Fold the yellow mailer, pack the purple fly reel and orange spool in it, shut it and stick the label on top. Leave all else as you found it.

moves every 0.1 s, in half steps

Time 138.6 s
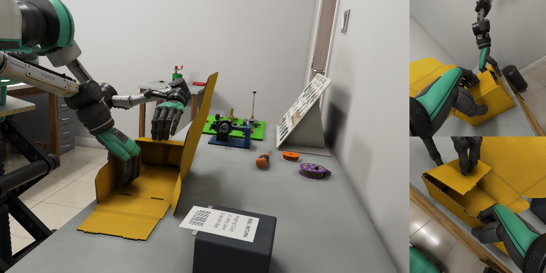C515 R453581447484598514599516500000t519542623i524554624m504553623r488551620l472555609e394499372 L473565478493587451513550586057t515489624i521416625m504416624r487416622l473413609e410552557

L501514489517500499500t501476497i500513500m500507500l500504500
L501512489526500496500t502474495i500515499m500508500r500503500l500504500
L502512487530500495500t501481497i500512499m500507500r500506500l500506500
L501514486530500495500t501491499i500505500m500502500r500504500l500504500
L500516484527500495500t500499500i500499500m500498500r500499500l500499500
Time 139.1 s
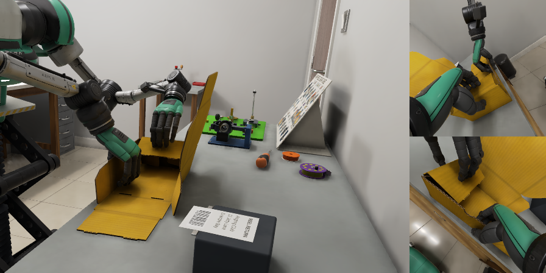C515 R453581447484598514599516500000t519542623i524554624m504553623r488551620l472555609e394499372 L473567477496596472514528595039t516479624i521426625m504423624r487422622l472421609e415549557

L501520486524500498500t500501500m500498500r500498500l500498500
L501524489523500499500i500497500m500498500r500497500l500497500
L501530492520500499500t499502501i500501500m500502501r500503500l500503500
L502540496520500499500t500495500i500503500m500500501r500505500l500505500
L503550500518500500500t500491499i500505500m500501501r500506500l500506500
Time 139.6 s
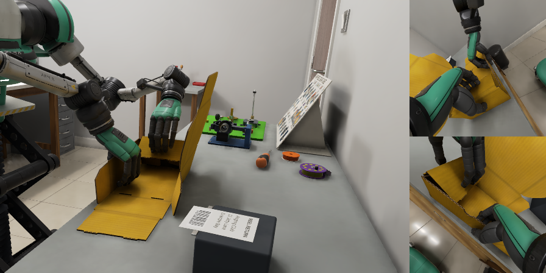C515 R453581447484598514599516500000t519542623i524555624m504553623r488551620l472555609e394499372 L472571476499599489515511598047t515484624i521423625m504421625r487423622l472422609e419546556

L503548503514500501500
Lr500501500
L504522502506500500500
hold
L504520502
L504510502506500500500
L504498502i500504500
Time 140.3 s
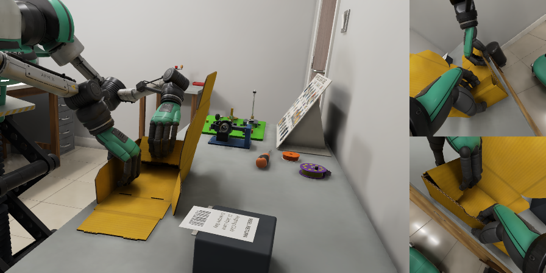C515 R453581447484598514599516500000t519542623i524555624m504553623r488551620l472555609e394499372 L472572476499600491515509598047t515483624i521422625m504420625r487424622l472424609e419546555

L504486502506500500500
L503476500508500501500
L502478496519500497500r500501500
L501486492530500495500t500492499i500505500m500502500r500501500l500501500
L502490490536500496500t501490499i500505500
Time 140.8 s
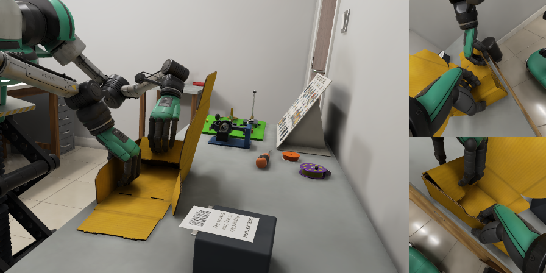C515 R453581447484598514599516500000t519542623i524554624m504553623r488551620l472555609e394499371 L472568477501600505515495599043t515481624i521424625m504422625r488425622l472424609e424543553

L502490490536500496500t501489498i500505499m500503500r500502500
L502492490532500494500t501487498i500506499m500503500l500502500
L501494489527500495500t501485497i500506499m500503500
L501494489526500496500t501484497i500506499r500502500l500502500
L500494487524500498500t501483497i500507499m500502500
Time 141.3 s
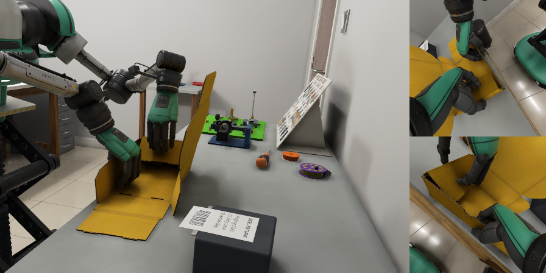C515 R453581447484598514599516500000t519542623i524555624m504553623r488551620l472555609e394499372 L472565476505595532514468594036t515479624i521429625m504426625r488428622l472427609e431537546

L499500483521500498500m500502500r500502500l500502500
L500506479517500499500t501488498i500503500l500502500
L498508476514500498500t500490498i500500501l500501500
L499508474514500498500t500494499i500497501r500499500l500498500
L499512480t500496499i500494501r500498500l500497500
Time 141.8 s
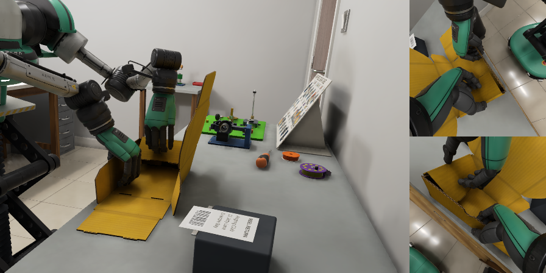C515 R453581447484598514599516500000t519542623i524555624m504553623r488551620l472555609e394499372 L472565473507588547513453587035t515480625i521433625m504428625r488429622l472428609e434534539

L501518492504502499500l500498500
L502520499i500496501
L504522502t500495500i500498501m500501501r500501500
L504526502500500503500t501485498i500503500m500501500r500505500l500505500
L504528502t502471495i500511498m500504499
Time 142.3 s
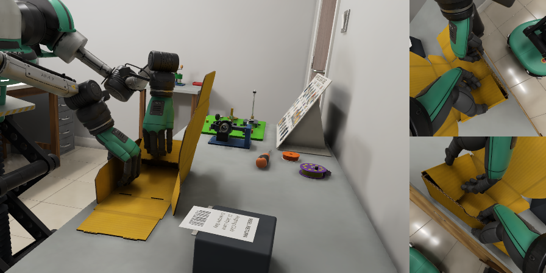C515 R453581447484598514599516500000t519542623i524555624m504553623r488551620l472555609e394499372 L472567472509587549513450586045t515489625i521430626m504428625r488429622l472427609e434534537

Lt504456488i499517495m500508497
Lt504450484i499517494m500508497
Lt504454485i500510496
Lt503465490i500499500m500500501
L503532500t502475494i500492503m500496502
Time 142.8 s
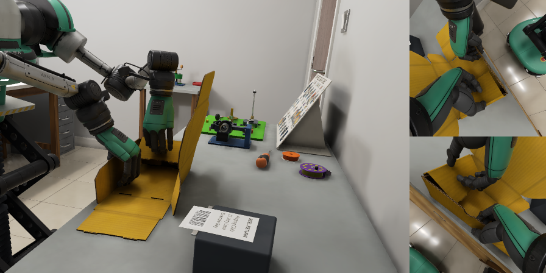C515 R453581447485598514599516500000t519542623i524555624m504553623r488551620l472555609e395499372 L472566473509585551512448585024t515481624i520447620m504437622r488433622l473431609e435534537

Lt501484497i500488504m500494502
Lt501488499i501489504m500492503
L504530502t501489499i501490503
Lt501489499m500496501
L504526505495500504500t501488499i500494501
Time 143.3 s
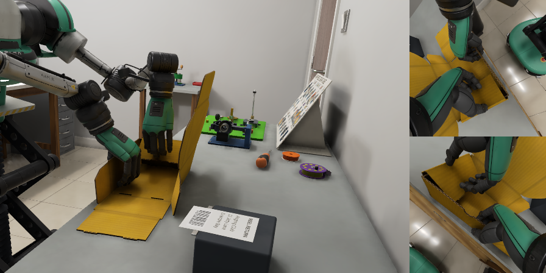C515 R453581447485598514599516500000t519542623i524555624m504553623r488551620l472555609e394499372 L472567472509586551512448585042t515489625i521435624m504429625r488433622l473431609e434534537

Lt501485499i500496501
Lt501479498i499500500m500501500
Lt502469495i500506499m500504499
Lt504457489i500512496m500508498
Lt505453486i500514495m500508497
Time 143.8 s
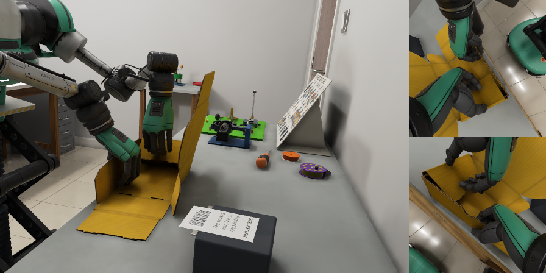C515 R453581447485598514599516500000t519542623i524555624m504553623r488551620l472555609e395499372 L472566472509585551512448585033t514485624i521441622m504433623r488433622l473431609e434534537

Lt504455487i500509497m500505499
Lt503467492i500499501m500500501
Lt502477496i500492503m500496502
R497520500 Lt502483497i500489503m500494502
R497510500t501531483i496485493m501494498 Lt502487499i500490503m500493502
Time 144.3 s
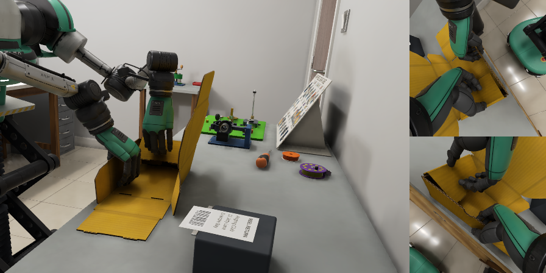C515 R452581447484598514599516500000t519542623i525555624m504554623r488551620l472555609e394499372 L472566472509585551512448585033t514484624i521439623m504433624r488433622l473431609e435534537

R497506500500500503500t500515494i498493498m500497499r500499500 Lt501489498i500491502m500494501
R497506500499500498500t500499500i500499500m500500499r500499500 Lt501489499i500493502m500496501
R497506500497500497500t500499500i500501500r500501500l500501500
R497506500499500496500t500498500m500501500r500501499l500502500 Lt500482498i500498500m500500501
R497506500499498496500t499498500i500501500m500502500r500502499l500503500 Lt501472496i500504499m500503499
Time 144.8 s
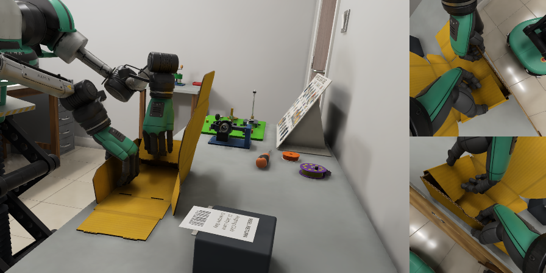C515 R452581447489598513599511500002t519540624i525558625m504556623r488553620l472557609e393499371 L472567472509586551512448585044t515490624i521433624m504428625r488433622l473431609e434534536

R499504498498500494500t499497500i501503500m500504500r500504500l500505500 Lt502461491i500510497m500506498
R500504500498500494500t498487500i500511500m500511501r500510500l500509500 Lt504453487i500514496m500508497
R500502500498500494500t497487500i497514500m500512501r500510501l499512500 Lt504455487i500510497
R503502500498500494500i497513500r500511501l500510500 L503528503t503463490i500502500m500502500
R504502499499500493500t498497501i497502501m500504502r500506501l500504500 Lt502474494i500494502m500497501
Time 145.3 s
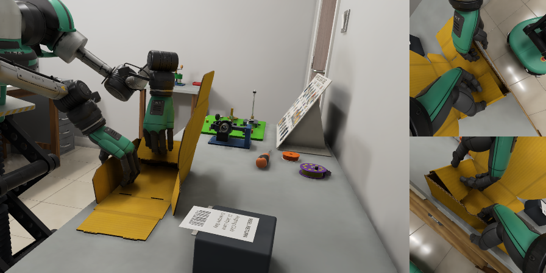C515 R451580447495599511600505500028t516526624i523572625m504568624r488565621l472570610e392500370 L472566472509585551511448585026t515481624i521445621m504436622r488433622l473431609e435534537

R502484499500500494500t499497501i498499501m500504502r500506501l501503500e493492495 Lt501482497i500490503m500495502
R499460496499500496500m500504501r500505500l501503500e492474491 Lt501488498i500489503m500493502
R500442497499500496500m500502500 Lt500490499i500490503
R499440498500500497500i500499500m500499500r500501500l500500499 Lm500497501
R500434497499500498500t500498500i500501500m500500499r500501500l500501500 L504518507495502504500t500485499i500495501l500499500
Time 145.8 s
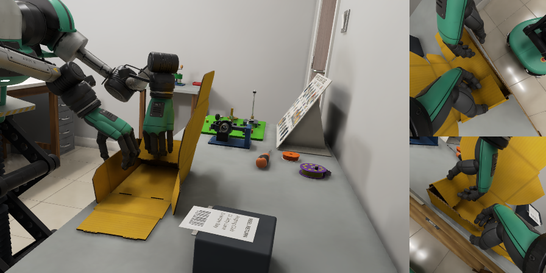C515 R450568446500599511600500500031t515524625i521570626m504570626r488571621l473572609e390495367 L472567472509585551512448585043t515490625i521435624m504429624r488433622l473431609e434534536

R502432496499500498500t500499500i500500499m500499500r500499500l499500500 L502508509498502504500t500486500i500495501m500499501r500497500l500497500
R508426491t500498500i500502500m500502500r500502500l500502500e485458492 L503502510t500489500i500494501m500499501r500495500l500495500
R514420486500500503500t500499500i500501500m500501500r500501500 L502496509498500501500t499494500i500494501m500497501r500493500l500493500
R519412482497500505500t500498500i500502500m500502500r500502500l500502500 L503494510496500501500t499494499i500494500
R522406479498500507500t500499500i499500500m501500500r500500501l500501500 L502496512494502502500t499495499m500499500r500498500l500498500
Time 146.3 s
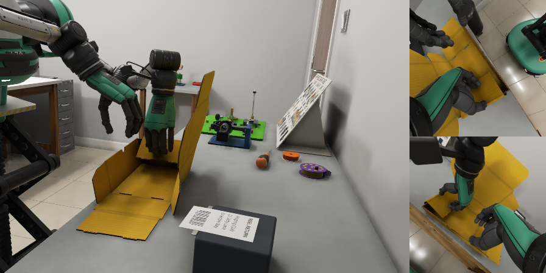C515 R454547443499600509600501500034t515522625i521572625m504572625r488572621l472574609e386485365 L472565474508586551513449585040t515481624i521426625m504426626r488426622l473424609e435533538

R529404481498500507500t500498500i500501500m500501500r500501500l500502500 L502498512491502502500t499499500i501495500m500497500r500497500l500497500
R538406483496500508500t500499500l500501500e506454513 L502500512488500502500t500501500i500499500m500498500r500499500l500499500
R548410491496498508500t500499500i500502500m500502500r500502500l500501500 L502502512484500503500t500505500i500498500m500495500r500496500l500497500e491510526
R556412497498498507500i500501500m500501500r500501500e530462529 L502504514480500504500t500503500i500501500m500497500r500499500l500499500
R562422502498500510500t500499500i500501500m500501500r500502500l500501500e538468539 L502510514477500504500t500505500i500498500m500494500r500496500l500496500
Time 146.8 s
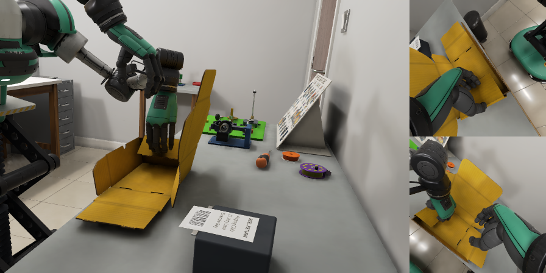C515 R465522439492599507600508500037t515521625i521573626m504573625r488574622l472575609e388475369 L473565476506592539514461591046t514484624i521423625m504423625r487423622l473421609e433535543

R569416504498500507500r500501500e540460547 L504508515477500504500i500499500m500496500r500499500l500498500
R570426506498500507500t500498500i500501500m500501500r500501500l500501500e547468555 L502514514474500506500t501501500i500498500m500498500r500499500
R575430505498500507500t500499500 L502516512470500507500t501499500i500499500m500501500r500501500
R583442505498500507500t500498500i500501500m500501500r500501500l500501500 L501518507468500506500t501493500i500501500r500504500l500504500
R592466503498500507500t500499500 L500522506465500506500t502477498i500509499m500504499r500505500l500505500
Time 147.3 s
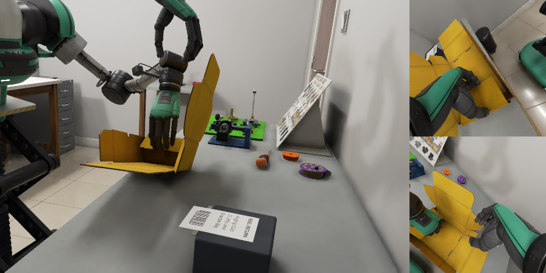C515 R484504441484599505599516501040t515519625i521574626m504574625r487575622l472577609e400467384 L473565478504599515515484598061t514498624i521423625m504421625r487423622l473421609e428539552

R592492500497500505500i500501500m500501500r500501500l500501500 L500526503464500507500t503459493i500516497m500507498
R585514498497500505500l500501500 L501532502465502509500t505448488i499520495m500510497
R563534497 L499536496464504510500m500508498
R536548496 L500524497465502509500t507455489m500504500
R510554497499502498500e502516493 L499514498467500507500t506467493i498523496m500498501
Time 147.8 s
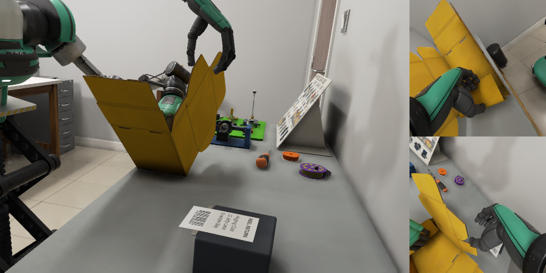C515 R500510441480598504598520501041t515519625i521575626m504575625r487576622l472578609e411471399 L473567478498599487515513598048t511485624i522414626m504430623r487426622l473424609e420545557

R494558500e496512483 L499508498468500506500t505476496i499521497m500495501
R494542500e498512486 L499504498468500506500t505481497i499519498m500495501r500499500l500499500
L499500498470500505500t504491499i499513499m500494501r500496500l500496500
R500504500 L499502498479500502500t503500501i499507500m500494502r500494500l500494500
Lt502502501i499506500m500494502r500494500l500494500
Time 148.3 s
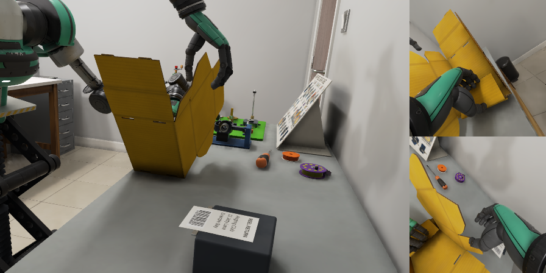C515 R499517441481598503598519500041t515519625i521575626m504575625r487576622l472578609e411473397 L473567477495593464514536592051t514486624i522417626m504423625r487422622l473419610e414550558

Li499506500m500494502
Lt501501500i499503500m500495501
Lm500495501
Li499503499
R496490501 Li499504499m499496500
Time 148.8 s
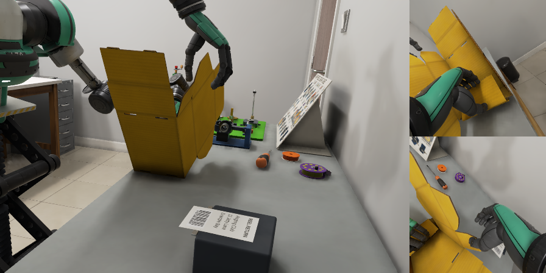C515 R499517441481598503598519500041t515519625i521575626m504575625r487576622l472578609e411473397 L473567476495593464514536592052t515487625i521419625m504420625r487419622l473417609e414550558

R490458506498500501500
R475434514494500500500i500499500m500499500r500499500l500499500
R445446525486500502500 Li500502500m500499500
R418474536477500504500t500501500e479460491
R406496543471500503500e480456498 Lm500501501
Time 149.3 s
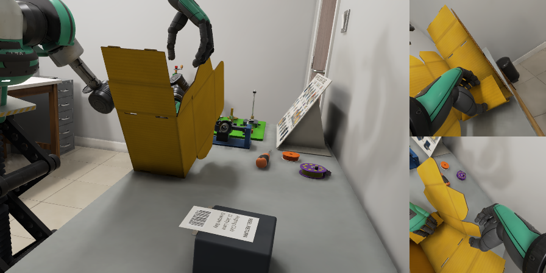C515 R486506446480598491598520497040t515519625i521574626m504574625r487575622l472577609e408466396 L473567476495593464514536592052t515487625i520422625m504416625r487419622l473417609e414550558

R408508552470498505500i500499500m500499500r500499500l500499500 Li500499501m501502500
R418526567470498505500 Lm501503500
R431536579470500505500t500501500 Li501498501
R439546589470500505500i500499500m500499500 Li501498500m500502500
R446550588470500505500r500499500e522490594 Lt499500500
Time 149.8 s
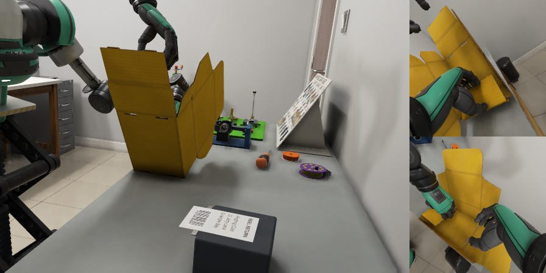C515 R466514465477591465597522492038t515520625i521573626m504573625r487574622l472576609e409460407 L473567477495593464514536592051t516486625i521421626m504419626r487419622l473417609e414549558

R451552575474500504500t500501500l500499500 L500500500
R456556556479500502500e522522566 Li500498500
R462562527486500502500e526548528 Lt500501500
R470564499491500502500e521550498
R476566475e512536477
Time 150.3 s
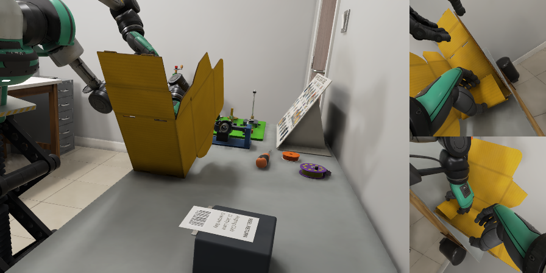C515 R456529473475584452597522489037t515521625i521573625m504573625r488573622l472575609e415466420 L473567477495593464514536592052t515487625i521419626m504420626r487419622l473417609e414549558

R481560469e504520471
R489536478500500500500
R496510493 Li500501500
hold
hold
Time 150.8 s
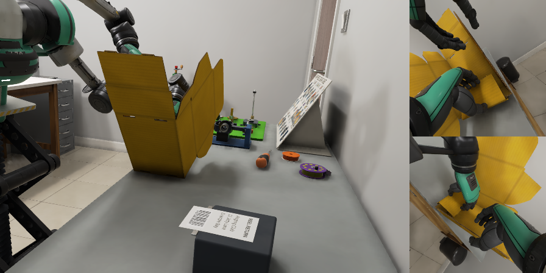C515 R454536469476584452597522489037t515521625i521573625m504573625r488573622l472575609e415469416 L473567477495593464514536592052t515487625i521419626m504420626r487419622l473417609e414549558

hold
R498510491503502500500t500501500i500499500r500498500l501497500
R496522483504504502500t500506499i500497500m500499500r500495500l501495500
R495528478504504502500t500503500m500498500r500498500l500498500
R493526480504504502500t500505500i500495500m500495500r500495500l500495500
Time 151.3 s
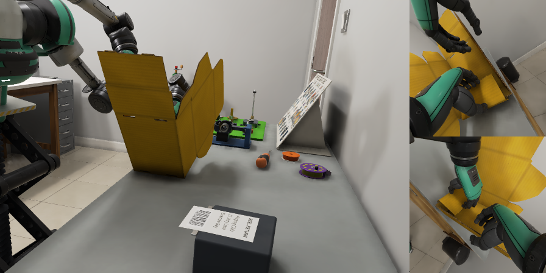C515 R453540466474585455596523487031t515525624i521570625m504571625r488570622l473572609e415471413 L473567476495593464514536592052t515487625i521419625m504420626r487419622l473417609e414549558

R493526480504504502500t500504500i500495500m500495500 Li500502499
R494524481504504502500m500495500
R495516488t500505499i500497499m500499499
Rt500501500i500499500m500498500 Li500500501
Rt500505499i500497499m500499500 Li500499501
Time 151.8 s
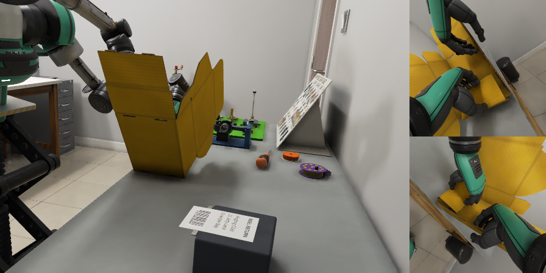C515 R452545463472586457596524486021t515529624i521565625m504566625r488566622l473568609e415473409 L473567476495593464514536592052t515487625i521421625m504420625r487419622l473417609e414549558

Rt500500501i500499500r500498500l500498500
Rt500503500i500496500m500495500r500495500l500495500 Li500499500
Rt500502500l500495500
Rt500504500i500496500m500495500r500495500l500495500
Rt500504500i500496500m500495500r500495500l500495500 Lt500499500
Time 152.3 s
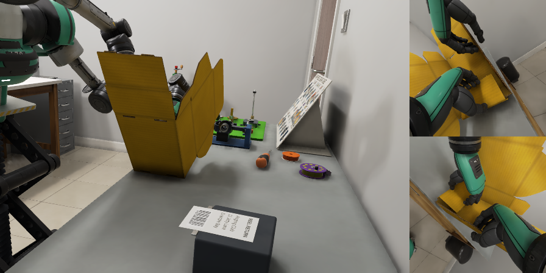C515 R452544463472586457596524486012t515533624i521560625m504561625r488561622l472562609e415473409 L473567477495593464514536592052t515487625i521420625m504420625r487419622l473417609e414549558

Ri500496500m500495500r500495500l500495500 Li500499500
Rt500504500i500496500m500495500r500495500l500495500
Rt500504500i500501500m500495500r500495500l500495500
Rt500504500i500501500m500495500r500495500l500495500
Rt500504500m500495500r500496500
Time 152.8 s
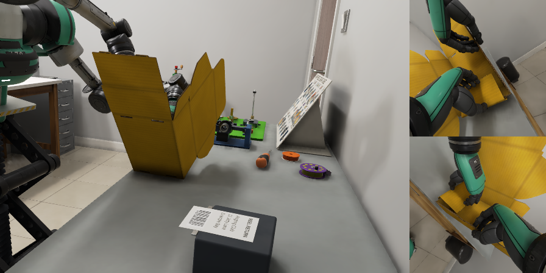C515 R452544463472586457596524486003t515538624i521559625m504554626r488553622l472554609e415473409 L473567476495593464514536592052t515486625i521419625m504420625r487419622l473417609e414549558

Rm500500499 Lt500501500
Rt500507497i500496499m500497498 Li500501500
Rt501515494i500492497m500495497r500499500
Rt502520491i499489496m500493497r500497499
Rr501496498 L500498500i500501500
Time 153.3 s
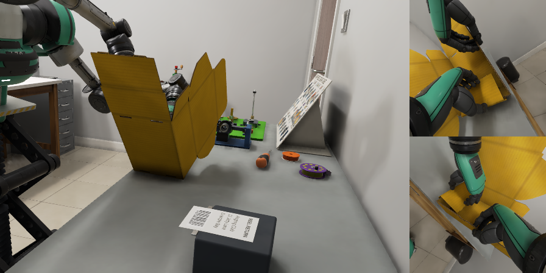C515 R452544463472586457596524486000t516541624i521556624m503554625r487551622l472553609e415473409 L473567477495593464514536592052t515487625i521419625m504420625r487419622l473417609e414549558

Rm501493497 L497482500
Ri500492497 L498462501i500501500
L502448512i500501500
Rr500499500 L504442523
L506446529500500503500
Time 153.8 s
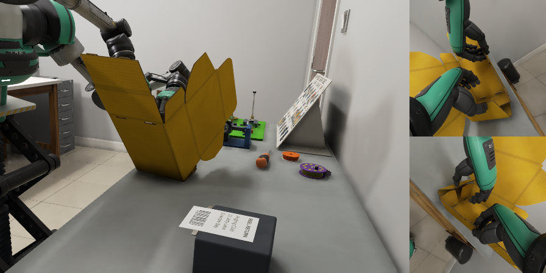C515 R452544463472586457596524486000t516541623i521556625m504553625r488549621l472553609e415473409 L473556480495593464514536592052t515487625i521420625m504420625r487419622l473417609e416547560

R500500497 L506454529497498505500i500499500m500499500
R498502491506500500500 L508468528495492510500
R497506484513500497500 L506480529495488512500r500499500l500499500
R495508475520500496500 L505490527495486515500i500499500
R494512468525500495500e474504433 L506496526491486518500t500501500i500499500m500499500
